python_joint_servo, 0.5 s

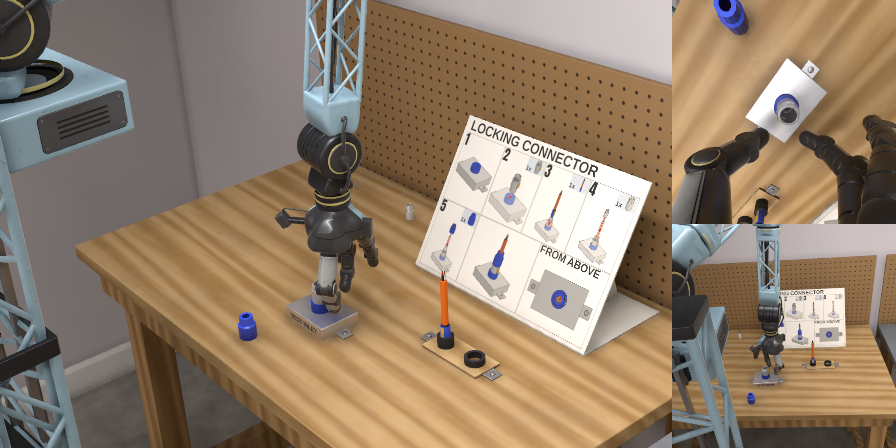R joints 30 65 1 123 -20 -7 -41, 467 -204 68, 2 5 -100, 85 52 5, 39, tips 0 -32 175, 30 107 169, 0 31 178, -30 107 169. Torso joints 851. Camera -576 -1513 1071, 55 69 -46, 75 -65 -8
arm.servo_j([0.516, 1.126, 0.017, 2.138, -0.344, -0.125, -0.712])
arm.gripper.move(0.039)
arm.move_thumb(0.000, -0.032, 0.175)
arm.move_index(0.030, 0.107, 0.169)
arm.move_middle(0.000, 0.031, 0.178)
arm.move_ring(-0.030, 0.107, 0.169)
torso.move(0.851)

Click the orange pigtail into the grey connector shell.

arm.servo_j([0.668, 1.116, 0.061, 1.959, -0.427, 0.081, -0.772])
arm.gripper.move(0.042)
arm.move_thumb(0.000, -0.034, 0.175)
arm.move_index(0.030, 0.124, 0.157)
arm.move_ring(-0.030, 0.124, 0.157)
